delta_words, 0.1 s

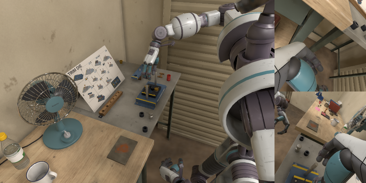R 61 638 974, -3 100 -5, -57 -6 -82, 42, tips 21 26 153, 33 89 154, 9 89 154. L 167 917 546, 47 39 79, 84 -49 -25, 40, tips 21 -27 153, 30 -88 155, 6 -88 154. Base. Camera 1695, -2 62 78, 100 4 0

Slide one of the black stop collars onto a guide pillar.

R left 21 down 12 near 54 cw 10t500500500i501500500m500501500 L right 0t499500500 B500500500
